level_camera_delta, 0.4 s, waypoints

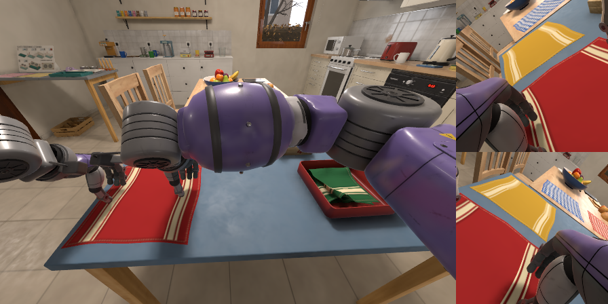R -114 293 282, 0 100 1, -3 -1 100, 40, tips 15 19 125, 21 74 125, 4 74 125, -12 74 122. L -292 310 277, 0 100 0, 3 0 -100, 40, tips 15 -19 125, 21 -74 125, 4 -74 125, -12 -75 122. Base. Camera 335, 0 57 82, 100 0 0

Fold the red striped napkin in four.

R499526500500500500500t500500500i500500500m500500500r500500500 L500509500500500500501t500500500i500500500m500500500r500500500 B500499500
